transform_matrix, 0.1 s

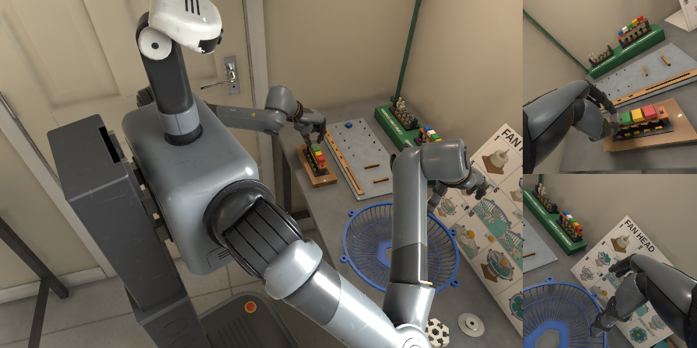R 560 -233 193, 0 0 -100, 100 0 0, 96, tips 17 -13 122, 29 106 123, 6 107 125, -18 107 121. L 498 211 84, 4 -1 -100, -100 -1 -4, 6, tips 17 -31 124, 25 -61 125, 6 -45 63, -14 -42 56. Base. Camera -68 -530 897, 31 62 -72, 86 -51 -7
right matrix: 0.000 1.000 -0.001 0.560 1.000 0.000 0.000 -0.233 0.000 -0.001 -1.000 0.193; gripper: 0.096; thumb: 0.017 -0.013 0.122; index: 0.029 0.106 0.123; middle: 0.006 0.107 0.125; ring: -0.018 0.107 0.121
left matrix: 0.008 -0.999 0.036 0.498 -1.000 -0.008 -0.013 0.211 0.013 -0.036 -0.999 0.084; gripper: 0.006; thumb: 0.017 -0.031 0.124; index: 0.025 -0.061 0.125; middle: 0.006 -0.045 0.063; ring: -0.014 -0.042 0.056
base: 0.000 0.000 0.000

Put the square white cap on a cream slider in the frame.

left matrix: 0.013 -0.999 0.044 0.499 -1.000 -0.014 -0.008 0.211 0.008 -0.044 -0.999 0.079; gripper: 0.000; thumb: 0.018 -0.038 0.122; index: 0.024 -0.054 0.123; middle: 0.006 -0.045 0.064; ring: -0.013 -0.042 0.056
